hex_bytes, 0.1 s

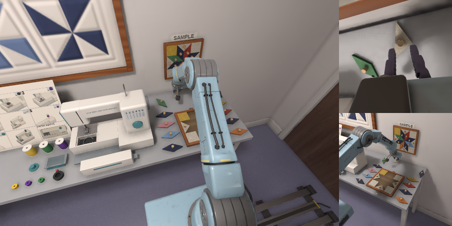R 36 669 800, -11 92 38, 96 1 27, 27. Camera 717, 0 74 67, 100 0 0

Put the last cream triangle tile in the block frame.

8048008027FF8087FE9E3
